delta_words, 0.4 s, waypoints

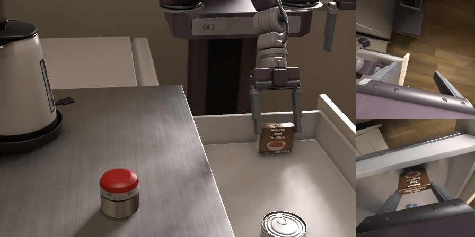R 249 568 1054, 7 84 -53, 99 0 13, 87. L 439 404 1197, 0 100 0, 99 0 13, 110. Camera 1416, 1 46 89, 100 -2 0

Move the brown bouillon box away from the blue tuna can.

R right 9 down 9 away 47 tipaway 0 close 2 L right 0 tipaway 0
